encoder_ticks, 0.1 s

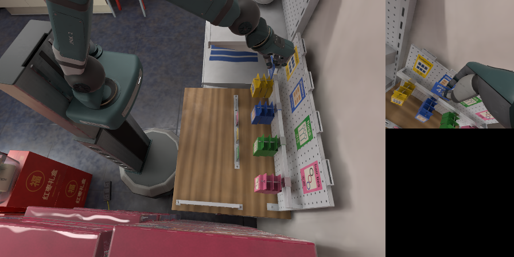R joints -15 19 104 16 10, 629 172 459, 5 12 -99, 99 12 6, 0, tips 15 39 124, 17 52 125, 6 45 65. Torso joints 766. Base. Camera 512 -317 981, -16 38 -91, 97 22 -7
1880,2266,3229,2232,2159,0,15,39,124,17,52,125,6,45,65,766,0,0,2048

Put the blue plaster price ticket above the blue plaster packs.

1904,2340,3061,2320,2136,0,16,45,122,17,46,123,7,45,65,766,0,0,2048
